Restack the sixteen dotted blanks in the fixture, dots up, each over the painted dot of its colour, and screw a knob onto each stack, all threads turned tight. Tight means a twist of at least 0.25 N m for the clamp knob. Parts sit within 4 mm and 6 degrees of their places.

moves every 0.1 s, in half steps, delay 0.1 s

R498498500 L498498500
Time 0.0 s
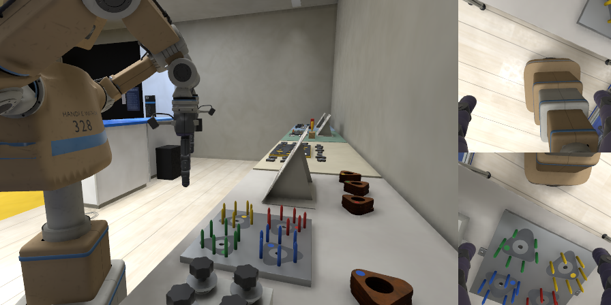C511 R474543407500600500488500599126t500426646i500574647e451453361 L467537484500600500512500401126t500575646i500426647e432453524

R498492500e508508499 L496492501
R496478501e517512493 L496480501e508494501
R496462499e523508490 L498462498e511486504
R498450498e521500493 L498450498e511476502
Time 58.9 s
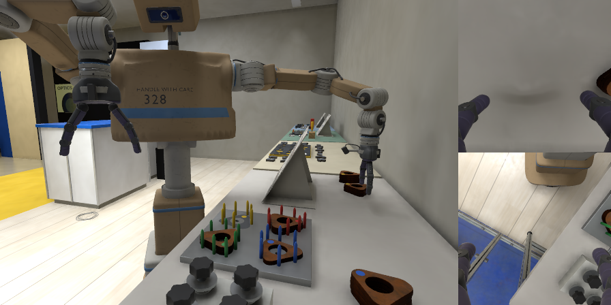C511 R430525392500600500598500520126t500426646i500574647e380446405 L625573479499600499528501596102t500559646i500441647e593479515

L539508617502490500500
L533508610500490500500
L528506598500492498500
L518502577502494498500
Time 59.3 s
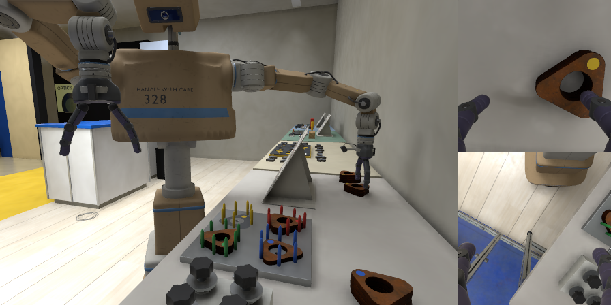C511 R430525392500600500598500520126t500426646i500574647e380446405 L633575503499600499521501598102t500559646i500441647e590480524

L510500551502496498500
L504500528
hold
L498496500500500500500
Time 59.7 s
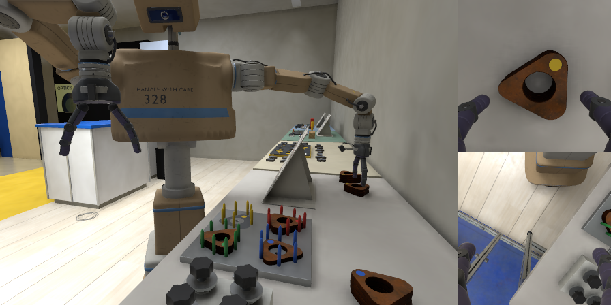C511 R430525392500600500598500520126t500426646i500574647e380446405 L635576510500600500519500598102t500559646i500441647e590480525

hold
hold
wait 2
L494496500
L492494499
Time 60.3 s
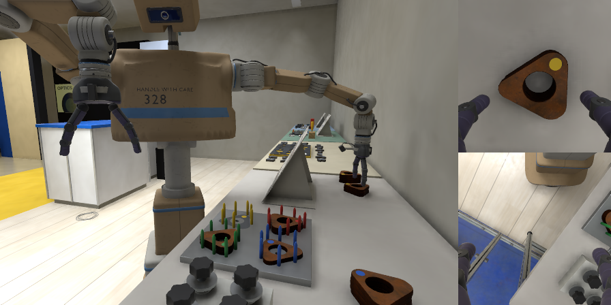C511 R430525392500600500598500520126t500426646i500574647e380446405 L635576509500600500519500598102t500559646i500441647e590480525

hold
hold
hold
L500512500500498500500
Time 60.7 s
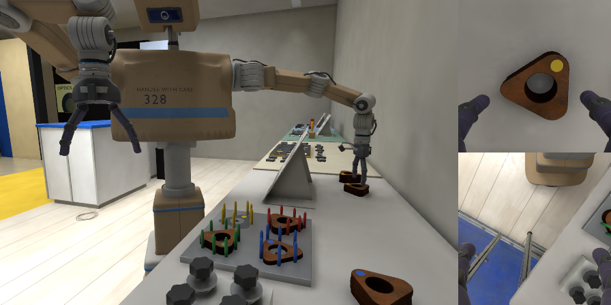C511 R430525392500600500598500520126t500426646i500574647e380446405 L634576509500600500519500598102t500559646i500441647e590480526

L502528500
L500532500500498500500
L498526502t500495500i500504500e506496475
L496514502t500489500i500510500e505494484
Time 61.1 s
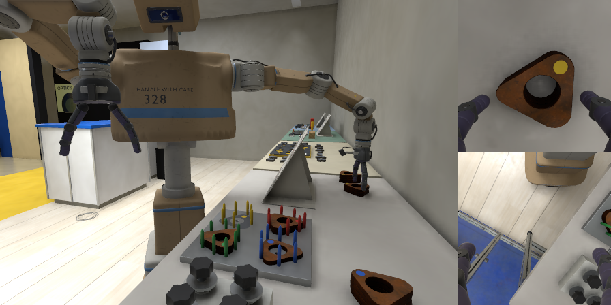C511 R431525392500600500598500520126t500426646i500574647e380446405 L635582509499600500518500598101t500559646i500441647e591480521

L494506502t500489500i500510500e503498490
Lt500492500i500510500e502498494
Lt500501500i500504500
Lt500493501i500515501
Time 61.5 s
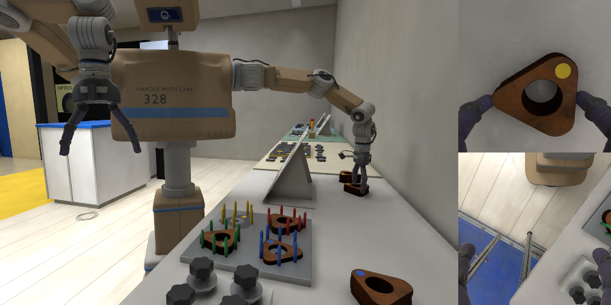C511 R430525392500600500598500520126t500426646i500574647e380446405 L635584509499600500518500598089t500553646i500447647e591479520

Lt500485500i500526499
L498494500t500482500i500527498
L495478492t500479499i500529497
L492462475498504498500
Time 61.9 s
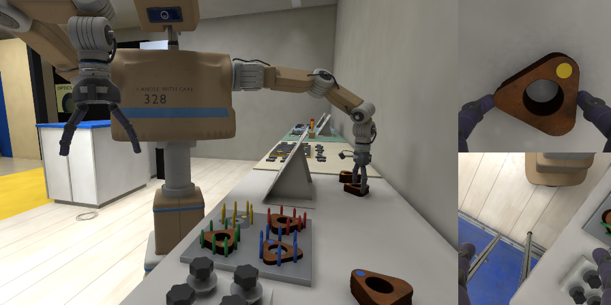C511 R430525392500600500598500520126t500426646i500574647e380446405 L635583509499600500518500598087t500553646i500449647e591479520

L483462441498512498500
L475468412500518500500
L470474392502522502500
L465478384500524500500
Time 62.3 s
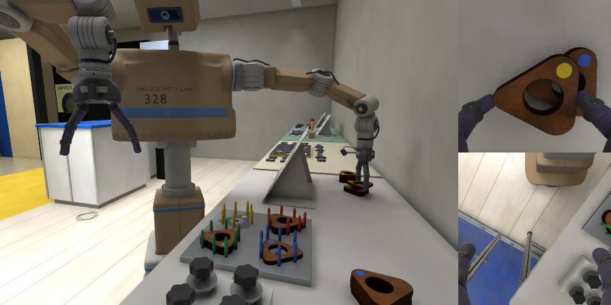C511 R430525392500600500598500520126t500426646i500574647e380446405 L632577494500600500527500596087t500553646i500449647e592478518

L459482387500524500500
L455480391500524500500
L452480393498526500500
L444480394498528500500
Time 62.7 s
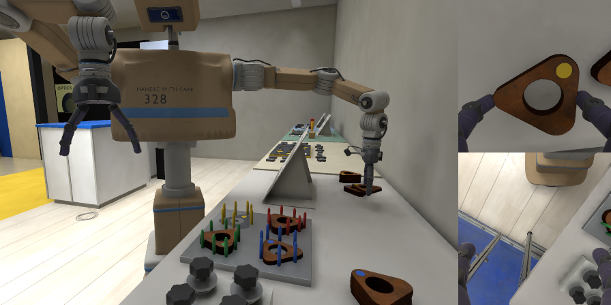C511 R431525392500600500598500520126t500426646i500574647e380446405 L623574470500600500544500590087t500553646i500449647e594478506

L438480400500528500500
L430478401500530500500
L425480412500530502500e495490430
L419480416498530502500e493488432
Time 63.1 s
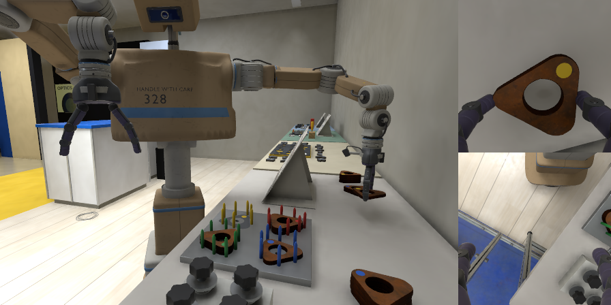C511 R430525392500600500598500520126t500426646i500574647e380446405 L610571449500600500562500579087t500553646i500449647e594477493

L412480423498532500500
L407482433500532500500
L399482444500532500500
L392484450500532500500
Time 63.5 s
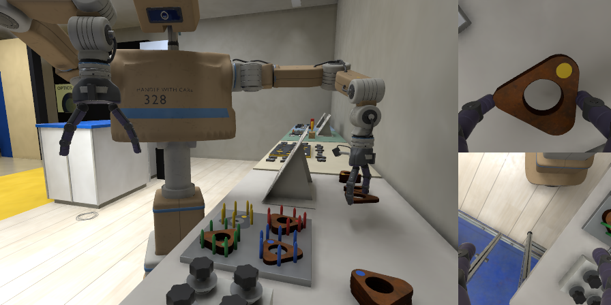C511 R430525392500600500598500520126t500426646i500574647e380446405 L592568432500600500578500562087t500553646i500449647e591475480

L389488463500532500500
L383490471500532502500e475496440
L380492481498530502500e475496440
L383496491498528502500e471500442
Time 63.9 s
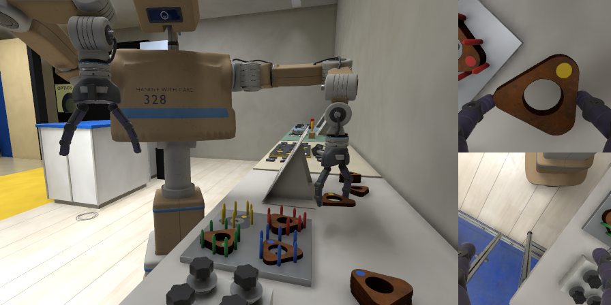C511 R430525392500600500598500520126t500426646i500574647e380446405 L568567425500600500591500542087t500553646i500449647e586475468

L382500501500528500500e465506435
L378500507500528500500e457502433
L381500513500526502500e450500430
L379500517500526502500e440492428
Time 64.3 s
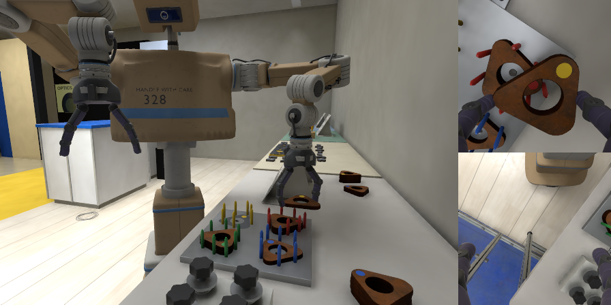C511 R430525392500600500598500520126t500426646i500574647e380446405 L543567425500600499597500523087t500553646i500449647e577475455

L382502525500526500500e428494425
L380500529500524500500e418498426
L392500532500522502500e421506440
L404500532500520502500
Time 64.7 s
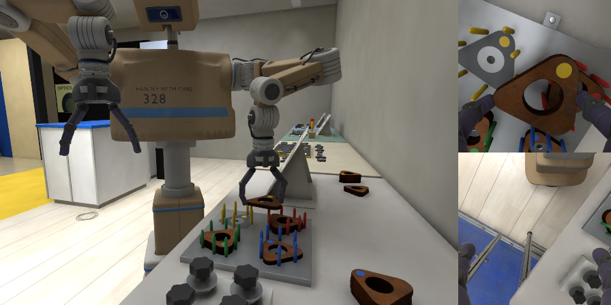C511 R430525392500600500598500520126t500426646i500574647e380446405 L518569430500600499600500505087t500553646i500449647e561475440

L426498526500514502500
L449498520502508500500e450498474
L475496512500504500500e471490486
L492494505
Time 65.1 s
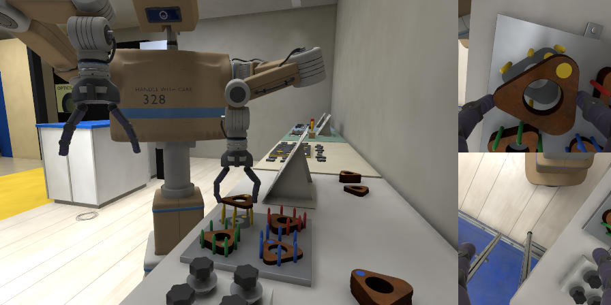C511 R430525392500600500598500520126t500426646i500574647e380446405 L504569434500600500600500496087t500553646i500449647e551475434

hold
hold
hold
hold
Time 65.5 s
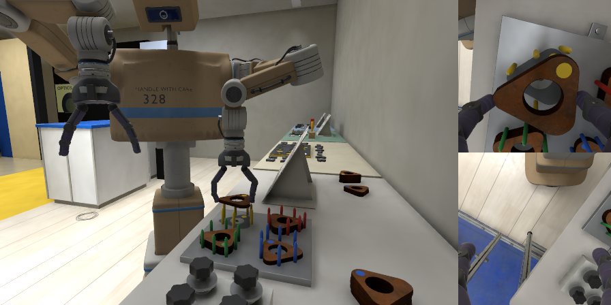C511 R430525392500600500598500520126t500426646i500574647e380446405 L504569434499600499600501496087t500553646i500449647e551475434

L500496504
L502496504
hold
L500496502
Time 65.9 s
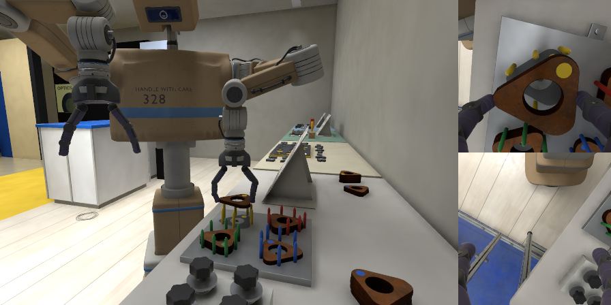C511 R430525392500600500598500520126t500426646i500574647e380446405 L504569435499600499600501496087t500553646i500449647e551475434

hold
hold
L498510502
L498524502
L498530502
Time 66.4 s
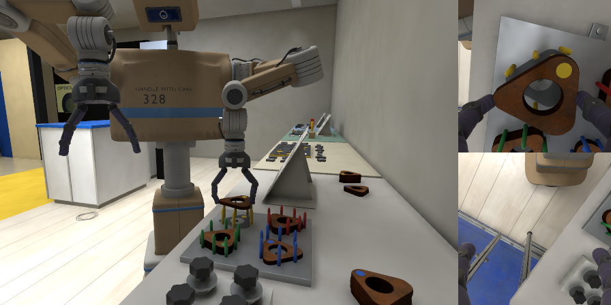C511 R430525392500600500598500520126t500426646i500574647e380446405 L504572434499600499600501496087t500553646i500449647e551478434

L498528502
L500528502
L500530502
L500528502500500498500
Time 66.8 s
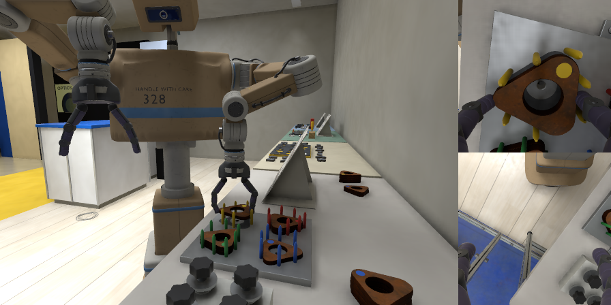C511 R430525392500600500598500520126t500426646i500574647e380446405 L504580434499600500600501496087t500553646i500449647e550483435

L498528502t500484500i500522499
L498518502t500495500i500507500
Lt500501500i500499500
L500500504500500500500t500503500i500497500
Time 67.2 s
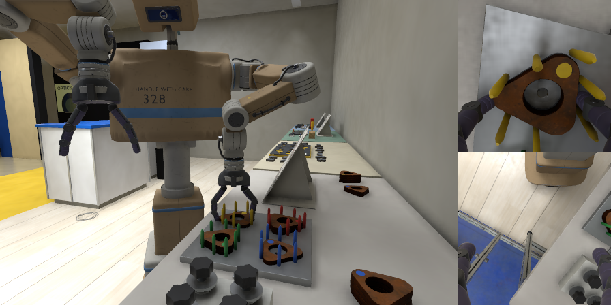C511 R430525392500600500598500520126t500426646i500574647e380446405 L504584434500600500600500495089t500554646i500449647e550487435

Lt500504500i500495500
Lt500506500i500492500
Li500491500
Lt500502500i500491500
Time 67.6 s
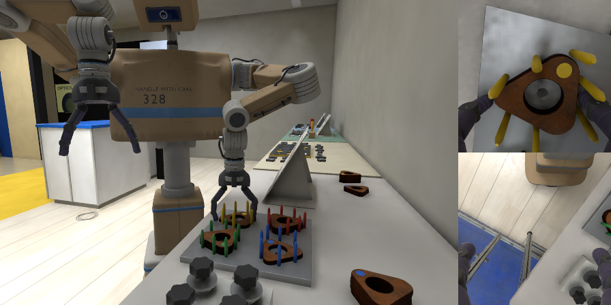C511 R430525392500600500598500520126t500426646i500574647e380446405 L504584435499600500600501495101t500560646i500442647e550487435

L500494502t500498500i500495500
L500472502
L500446502t500496500i500501500
L506430500t500491501i500513502
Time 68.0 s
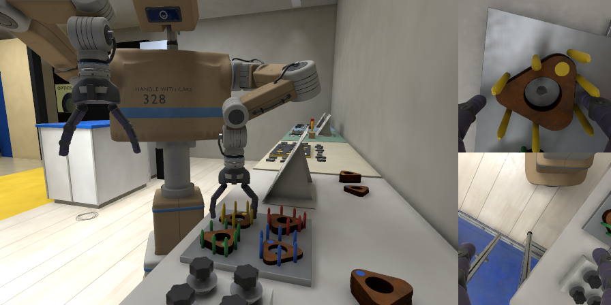C511 R430525392500600500598500520126t500426646i500574647e380446405 L504579435500600500600500495104t500558646i500437647e550483434

L520428494t500501500i500504500
L557448484502498500500i500500499e552452522
L594474475502494500500t500497500i500507500e582468546
L618490471500492500500t500503499i500498499e593480563
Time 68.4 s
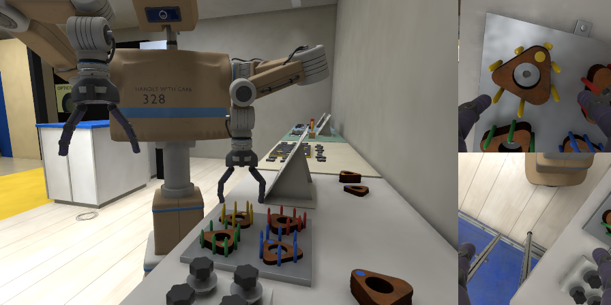C511 R430525392500600500598500520126t500426646i500574647e380446405 L515568431500600500600500497097t500557647i500443647e561473440

L628494472500492500500t500495500i500509500
L629494478500492498500t500504499i500496499
L627494484500492498500
L630494490500492498500
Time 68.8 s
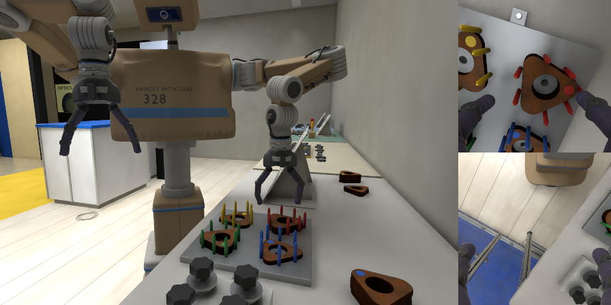C511 R430525392500600500598500520126t500426646i500574647e380446405 L542568426499600500600500503095t500557646i500445647e578471455

L630494498500492498500
L631496508500490498500e539494563
L628498518500490498500e533494560
L625500528500490498500e529500558
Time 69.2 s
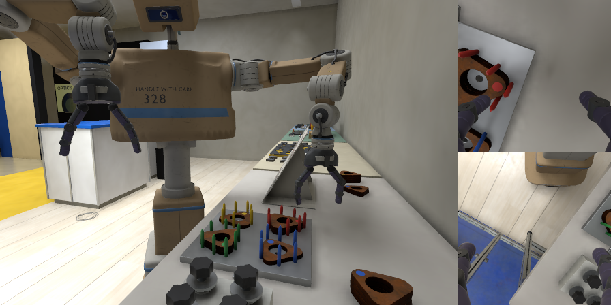C511 R431525392500600500598500520126t500426646i500574647e380446405 L570568426499600501600501510099t500558646i500442646e587471470

L623502539500490498500e524508556
L616504551500490498500e520506555
L611506562500490498500e520514557
L604508574500490496500
